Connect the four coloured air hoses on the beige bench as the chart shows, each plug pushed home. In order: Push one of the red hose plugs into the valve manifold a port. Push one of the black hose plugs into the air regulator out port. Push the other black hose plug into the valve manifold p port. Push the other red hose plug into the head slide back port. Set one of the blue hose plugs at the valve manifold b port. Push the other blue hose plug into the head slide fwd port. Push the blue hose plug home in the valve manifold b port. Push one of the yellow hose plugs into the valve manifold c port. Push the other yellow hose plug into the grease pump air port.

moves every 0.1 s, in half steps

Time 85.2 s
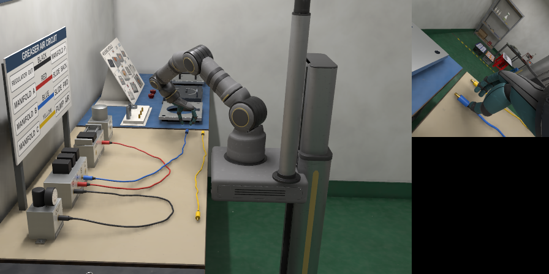C521 R484670747503600507600498493021t513523604i520556605m505556605e495590683

R500560498t500501500i500499500m500499500
R500550500t501505499i500497500m500497500
R500538500t499494502i501503501m500503501
R500524500
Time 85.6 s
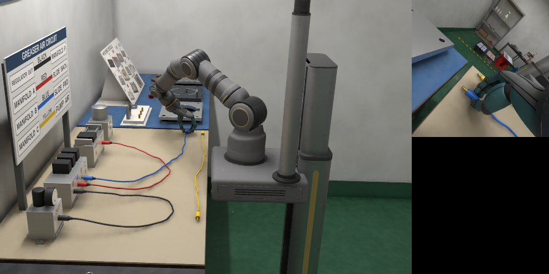C521 R484679747503600507600498493012t513528603i520553605m505553604e492594685

hold
Ri500501500
hold
Rt500497501
Rm500500501
Rt500503501i500495500m500496501
Rt500504500
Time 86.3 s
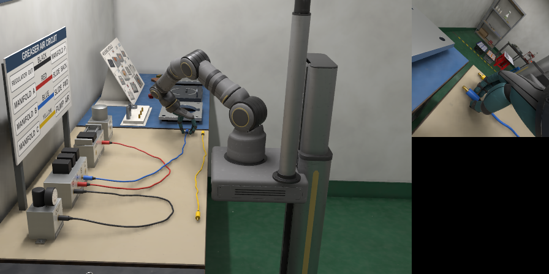C521 R484680747502600507600498493017t513525605i520554605m505555605e492594685

Rt500505500i500495500m500495500
Rt500506500i500495500m500494500
Rt500501500i500499500
hold
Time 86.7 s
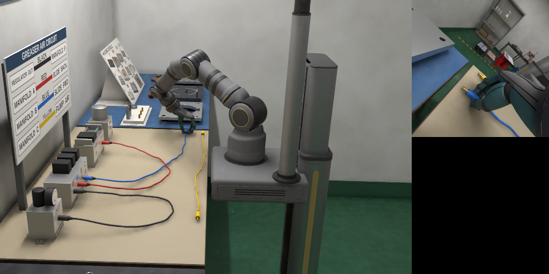C521 R484679747502600507600498493010t513527605i521551606m505550606e492594685

Rt501511496i499495498m500497498
Rt502520493i498491497m500494496
Rt503526489i498488496m499491495
hold
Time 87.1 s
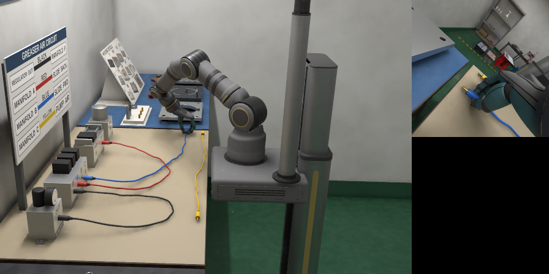C521 R484680747502600507600498493008t513529604i520550605m505549605e492594685

R500494498500498500500i497488495
R500476498500494500500t502523490
R497456492500488500500m500490495
R488440481500482500500
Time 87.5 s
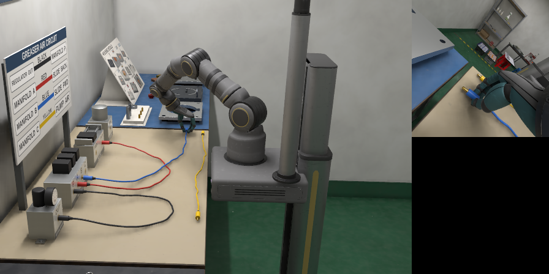C521 R484677746502600507600498496007t512530604i519550605m504549605e493592684

R476440461500476500500e518448462
R462452440500472500500
R454462423500468500500
R447470414498466500500
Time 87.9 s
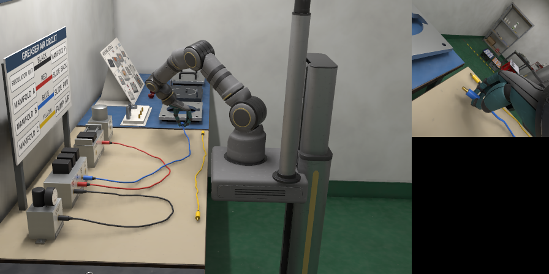C521 R478668738500600508599499511007t512530604i519550605m504549605e496584676

R443472408498464500500
R442472405498464500500
R440474401500462500500
R438476397500462500500
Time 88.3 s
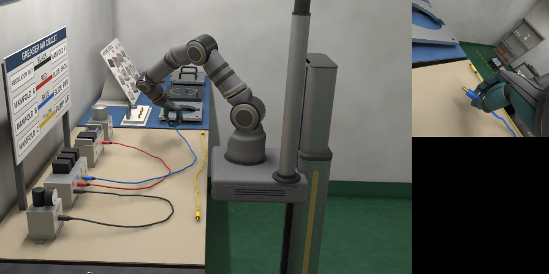C521 R469664722499600507595499532007t512530604i519550605m504549605e498577666

R439482395500458500500
R439486393498456500500
R442490397498454500500
R446496402498454500500
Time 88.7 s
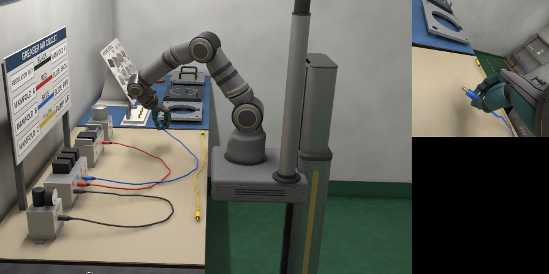C521 R459661705497600507584499554007t512530604i519550605m504549605e500574658

R452502406498454500500
R453506411498454502500
R455508411498452502500
R455512411498452502500
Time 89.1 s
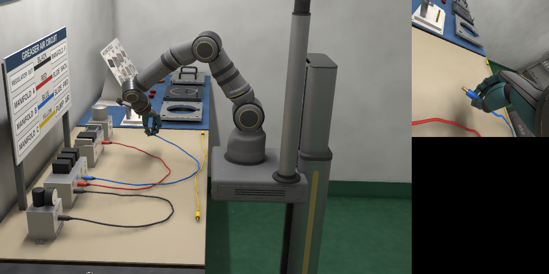C521 R451662689495600505566500575007t512530604i519550605m504549605e502572652

R455514411498452500500
R455516411498452500500
R457516415500454500500e494504481
R456516419500452502500
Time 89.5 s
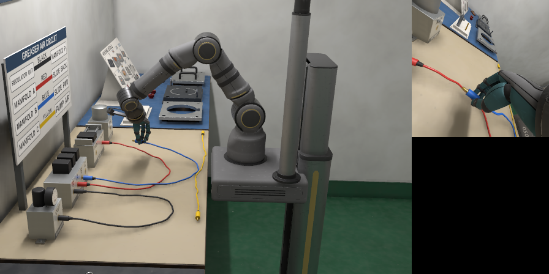C521 R444664676494600503546500589007t512530604i519550605m504549605e501573648

R453520431498456502500
R447526448498460502500
R441528468498468500500
R435524485500478500500
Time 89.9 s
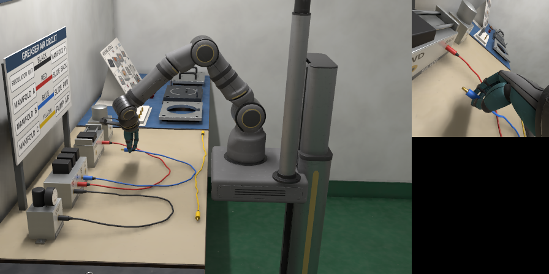C521 R435668664493600501521501598007t512530604i519550605m504549605e498575646

R436516495
R439508502
R445502502
R453500503
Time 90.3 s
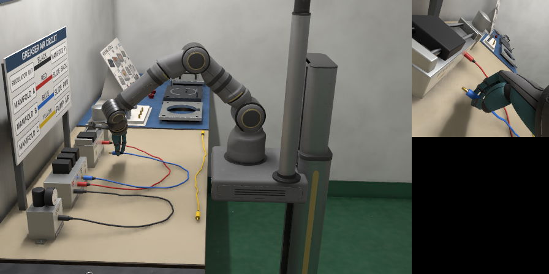C521 R426670664494600501516501599007t512530604i519550605m504549605e492581645

R466500502
R480500502
hold
hold
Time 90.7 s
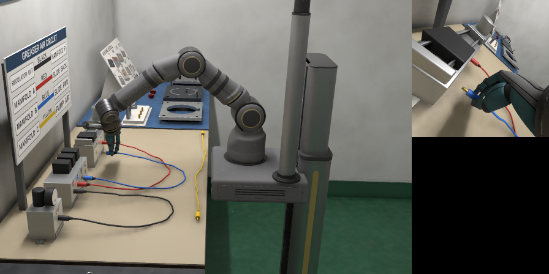C521 R420670664493600501516501599007t512530604i519550605m504549605e489584645

R500498502
hold
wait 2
R490500499500494502500
R480500496500490502500
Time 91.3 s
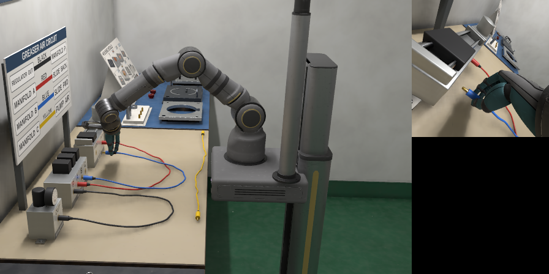C521 R419670664493600500515501599007t512530604i519550605m504549605e489584645

R474500497500490502500
R476498499
R482498502
R484498500
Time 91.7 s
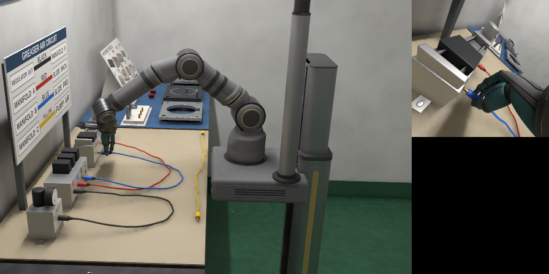C521 R415670663492600500511501599007t512530604i519550605m504549605e487585645

R486500501t503522491i499487495m500491496
R484500500
R486500501
R484500500
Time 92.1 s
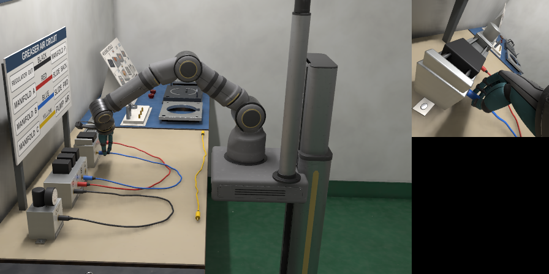C521 R414670664492600500512501599007t511530604i521549605m504549605e486587645

hold
hold
hold
hold
R490500497t505526488i496486494m500487493
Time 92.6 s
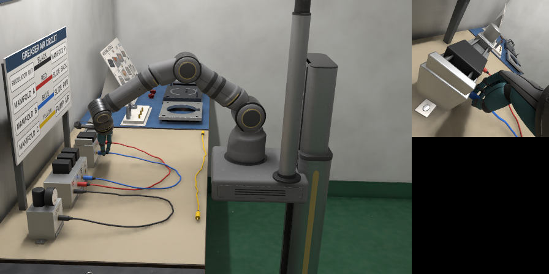C521 R413670664492600500512501599007t511530604i521549605m504549605e485588645

R486500497t505527487i496485494
R482498496
R480498496t506527487i498484493
R478500496
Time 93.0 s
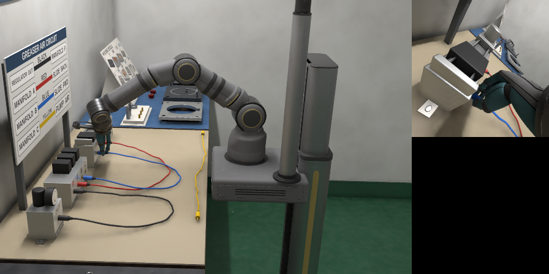C521 R412670663493600500512500599007t509531604i518550605m503549605e484589645

R477500494
R477500492t507528487i500484494
R481500492
hold
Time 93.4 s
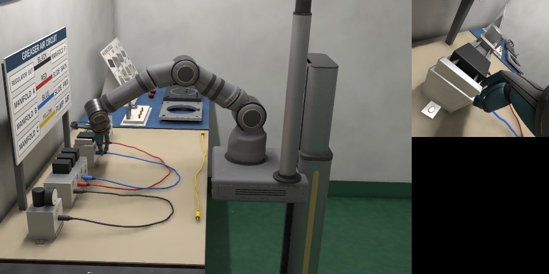C521 R410670663493600501512500599006t509532604i522551606m503551606e483591644

R482500496
R482500498
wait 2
R494500499
R504500500
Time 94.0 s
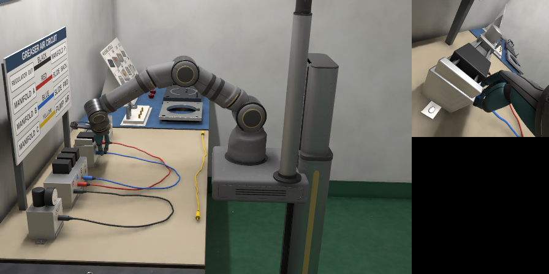C521 R410670663493600500513500599006t509532604i522551606m502551606e483591644

R506500501
R506500501t505521491i496488495m501488494
Rt501507498i498496499m500496499
Rt499500500i500501500m499501500
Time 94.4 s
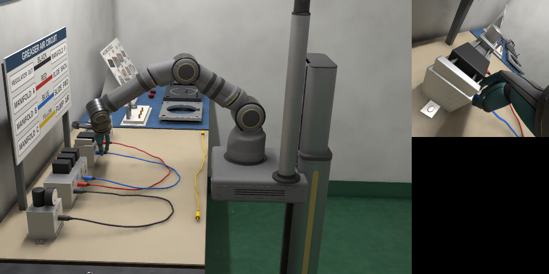C521 R411670663492600500511501599007t510531604i522551606m503550606e485589644

Rt499499500i500501500m500502500
Rt499499500i500502500m500502500
Rt499498500i500502500m500502500
Rt500494499i500505499m500505499
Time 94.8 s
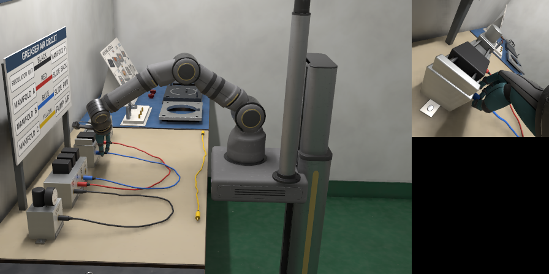C521 R411670663492600500511501599013t509529604i523554606m503554606e485589644

Rt501491499i499506499m501507499
Rt502492500i498505499m502505500
Rt502495501i498502500m502502500
Rt502498501
hold
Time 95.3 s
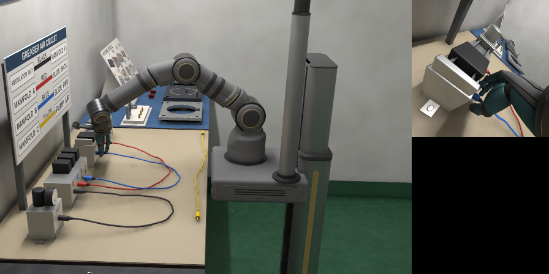C521 R411670663492600500511501599027t511520604i521559605m504559605e485589645

R500496500m501500500
R506480501
R518460500
R540444500498500500500
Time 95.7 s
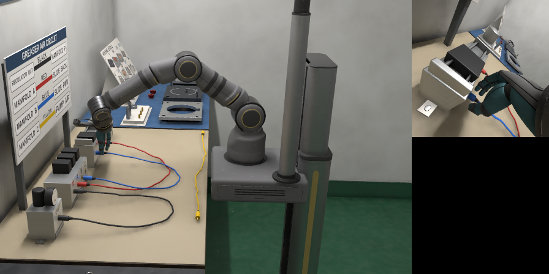C521 R413666663492600500511501599027t512520605i520559605m506559605e486587645

R563438497496498500500
R578442482494498499500
R583450460492496499500
R568464429488496499500
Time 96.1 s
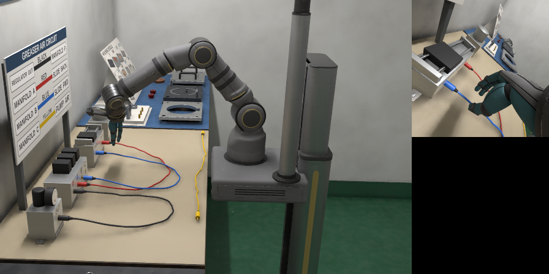C521 R425657659491600496510504599027t512520605i520559605m506559605e497576645

R545478402484494500500
R522490384480494500500e515492490
R507498376480494500500
R499504377482494498500
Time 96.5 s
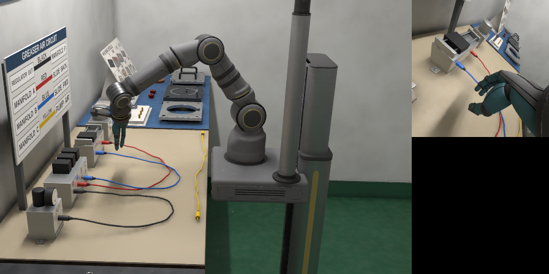C521 R429655642491599487507513599027t512520605i520559605m506559605e502573643

R496508381484494498500
R492510389486494501500
R491510396488496501500
R492510409488496501500
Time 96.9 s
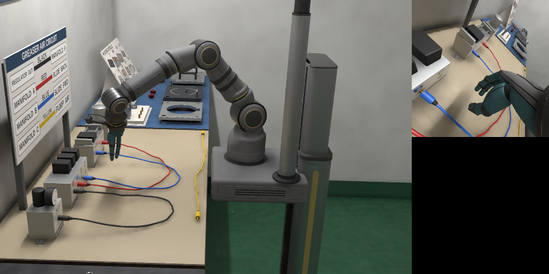C521 R428657621492597478503522598027t512520605i520559605m506559605e499576639

R492508419
R495506447494498499500
hold
R499500492
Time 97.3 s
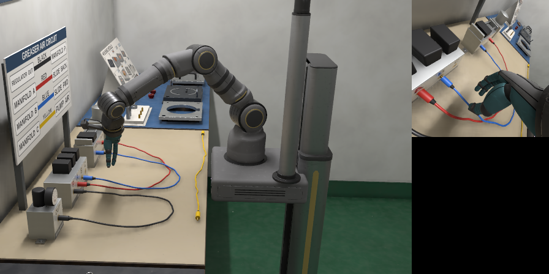C521 R427658612493597475503525597027t512520605i520559605m506559605e496579635

hold
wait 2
R482506502
R463514504498502498500
R447520504
